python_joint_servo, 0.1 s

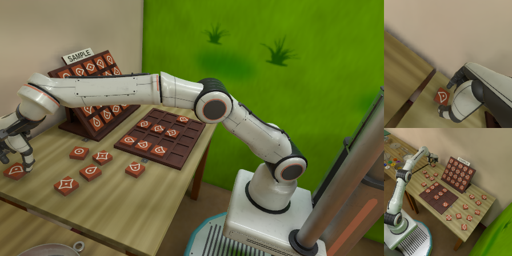R joints -26 49 48 -35 57 17, 832 334 48, 2 0 -100, 100 4 2, 36, tips 21 27 177, 21 107 178, 8 62 105, -14 57 93, -30 55 84. Torso joints 327. Base. Camera 229 711 602, 19 -82 -55, -94 -31 14
arm.servo_j([-0.452, 0.850, 0.845, -0.606, 0.997, 0.295])
arm.gripper.move(0.036)
arm.move_thumb(0.021, 0.027, 0.177)
arm.move_index(0.021, 0.107, 0.178)
arm.move_middle(0.008, 0.062, 0.105)
arm.move_ring(-0.014, 0.057, 0.093)
arm.move_little(-0.030, 0.055, 0.084)
torso.move(0.327)
base.move(0.000, 0.000, 0.000)

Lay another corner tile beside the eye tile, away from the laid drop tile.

arm.servo_j([-0.451, 0.859, 0.836, -0.606, 0.996, 0.296])
arm.move_thumb(0.021, 0.028, 0.177)
arm.move_index(0.021, 0.106, 0.178)
arm.move_middle(0.008, 0.062, 0.106)
arm.move_ring(-0.014, 0.058, 0.093)
arm.move_little(-0.031, 0.056, 0.084)
